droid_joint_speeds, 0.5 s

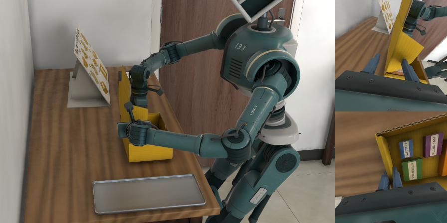R joints 61 29 -73 95 66 -93 57, 459 -106 50, 0 2 -100, -7 100 2, 9. L joints 54 49 -61 83 -45 60 -80, 516 135 163, 6 -93 -35, -100 -7 1, 60. Torso joints 401. Base. Camera 639 1604 976, -15 -88 -46, -99 15 4

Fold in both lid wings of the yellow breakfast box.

[0.00, 0.00, 0.00, 0.00, 0.00, 0.00, 0.00, 1.00, 0.11, -0.13, -0.03, -0.06, -0.07, -0.03, 0.12, 0.45, 0.000, 0.000, 0.000, 0.000]
